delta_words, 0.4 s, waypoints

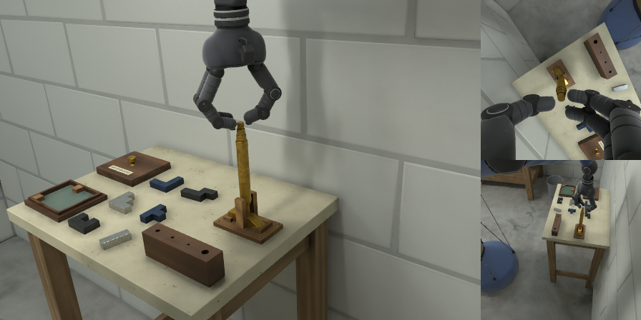R -21 291 835, 0 100 0, -97 0 -26, 17, tips 0 -20 158, 15 19 160, -15 18 159. Camera 509, -3 40 92, 100 7 0

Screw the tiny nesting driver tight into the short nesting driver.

R left 5 up 1 near 3 ccw 47 close 1t500499500i500500500m500499499
